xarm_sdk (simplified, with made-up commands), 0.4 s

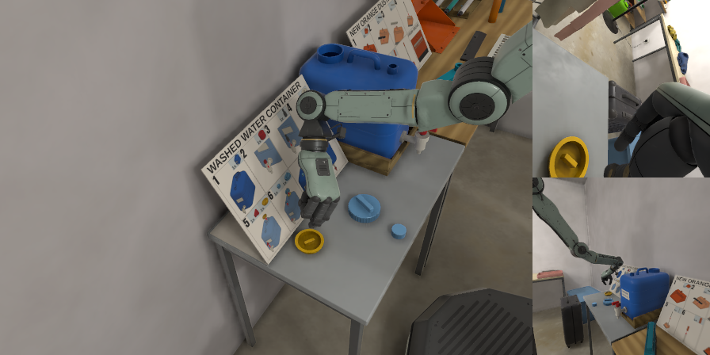R 481 356 114, 13 40 -91, -95 31 0, 9, tips 20 36 149, 21 76 150, 8 53 89, -13 49 80. Camera -21 787 935, 59 -38 -71, -62 -77 -10
arm.set_servo_cartesian([481.2, 356.0, 113.6, 180.0, 24.9, -107.8])
arm.set_gripper_position(66)
arm.move_thumb(19.8, 36.2, 148.6)
arm.move_index(20.9, 75.7, 150.4)
arm.move_middle(8.3, 52.9, 89.1)
arm.move_ring(-13.4, 48.6, 79.6)

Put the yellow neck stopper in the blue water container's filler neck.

arm.set_servo_cartesian([480.9, 355.6, 77.1, 180.0, 24.9, -107.8])
arm.set_gripper_position(65)
arm.move_thumb(19.6, 37.0, 148.1)
arm.move_index(20.8, 76.0, 150.5)
arm.move_middle(8.2, 52.9, 89.2)
arm.move_ring(-13.3, 48.5, 79.0)
